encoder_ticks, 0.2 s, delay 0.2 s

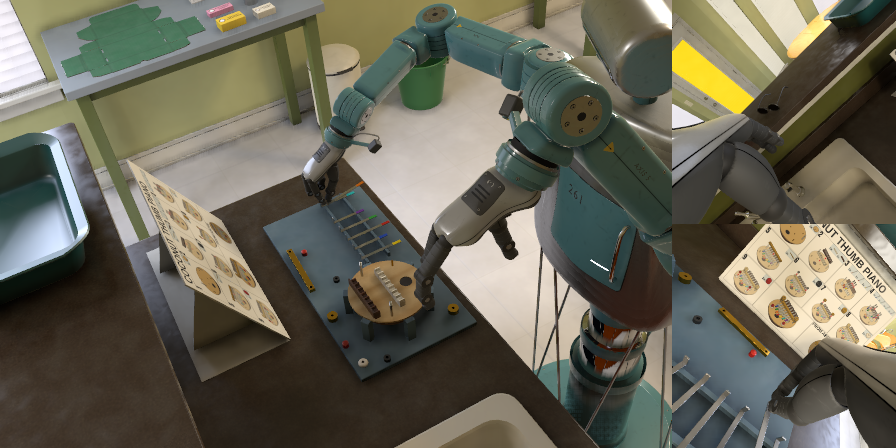R joints 100 84 -105 106 68 -46 32, 481 -444 91, 0 0 -100, 100 -1 0, 0, tips 15 41 124, 17 53 126, 6 44 70. L joints 126 20 -56 46 63 -108 20, 563 240 525, 0 0 -100, -100 0 0, 96, tips 15 12 123, 21 -106 124, 4 -106 125. Torso joints 356. Base. Camera 876 701 1137, -25 -69 -68, -89 44 -13
3180,3000,852,3257,2826,1519,2414,0,15,41,124,17,53,126,6,44,70,3482,2278,1408,2572,2764,820,2274,96,15,12,123,21,-106,124,4,-106,125,356,0,0,2048

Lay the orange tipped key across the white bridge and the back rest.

3305,2880,793,3352,2755,1389,2661,0,17,53,120,18,42,121,6,44,65,3490,2273,1408,2560,2763,820,2268,96,15,12,123,21,-106,124,4,-106,125,352,0,0,2048
